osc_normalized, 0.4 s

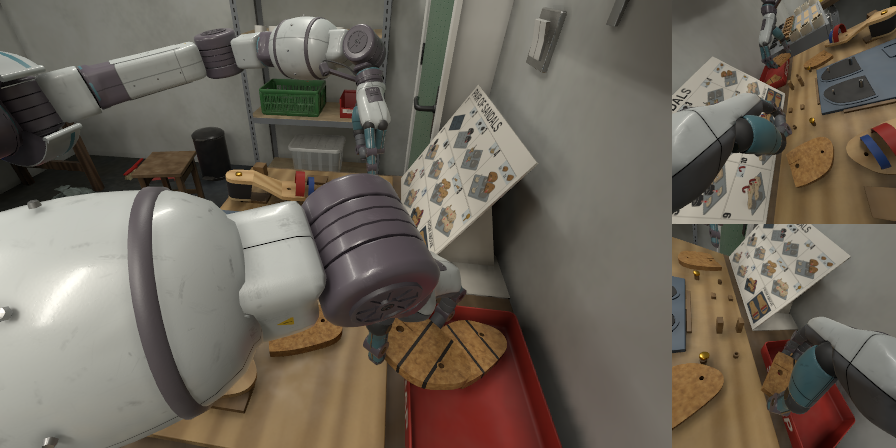R 987 -129 89, -3 2 -100, 65 76 0, 77, tips 22 8 153, 29 104 155, 6 106 155. L 883 326 116, 1 -3 -100, -44 90 -3, 0, tips 44 -95 117, 40 -136 150, 8 -50 81. Base. Camera 949 -414 463, -15 79 -59, 98 19 0

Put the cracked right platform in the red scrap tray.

[0.425, -0.255, -0.061, -0.019, -0.020, -0.248, -0.04, 0.000, 0.000, 0.000, 0.000, 0.000, 0.000, 0.000, 0.000, 0.000, 0.000, 0.000, 0.000, 0.000, 0.000, 0.000, 1.00, 0.000, 0.000, 0.000, 0.000, 0.000, 0.000, 0.000, 0.000, 0.000, 0.000, 0.000, 0.000]
